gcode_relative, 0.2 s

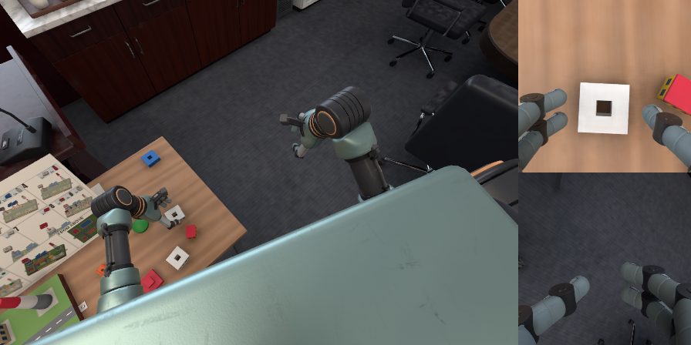R 425 -267 304, 45 0 -89, 77 -50 39, 27, tips 0 -23 145, 12 22 146, -12 22 146. L 460 158 52, 9 -33 -94, -97 -25 0, 67, tips 0 43 145, 12 -42 146, -12 -42 146. Base. Camera 112 -25 830, 43 -18 -89, -38 -92 0

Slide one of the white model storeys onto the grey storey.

T1 G91 G1 X0.0 Y0.0 Z0.0 A0.0 B0.0 C0.0 S27.1
T2 G91 G1 X-0.1 Y0.4 Z-8.9 A0.0 B0.0 C0.0 S58.2
T2 M100 (thumb) 0.0 -9.2 0.0
T2 M100 (index) 0.0 8.2 0.0
T2 M100 (middle) 0.0 8.2 0.0
